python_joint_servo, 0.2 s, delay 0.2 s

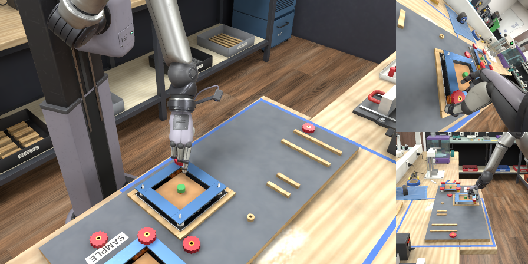R joints 142 -1 -11 121 101 27 -40, 431 -306 59, 0 0 -100, 28 -96 0, 39, tips 13 4 105, 12 73 105, 6 37 62, -8 34 55. Torso joints 778. Camera 690 -921 660, -28 74 -61, 94 35 0
arm.servo_j([2.484, -0.010, -0.199, 2.114, 1.761, 0.463, -0.698])
arm.gripper.move(0.039)
arm.move_thumb(0.013, 0.004, 0.105)
arm.move_index(0.012, 0.073, 0.105)
arm.move_middle(0.006, 0.037, 0.062)
arm.move_ring(-0.008, 0.034, 0.055)
torso.move(0.778)

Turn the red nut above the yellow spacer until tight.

arm.servo_j([2.476, -0.007, -0.172, 2.089, 1.797, 0.490, -0.724])
arm.move_thumb(0.013, 0.003, 0.105)
arm.move_index(0.012, 0.074, 0.105)
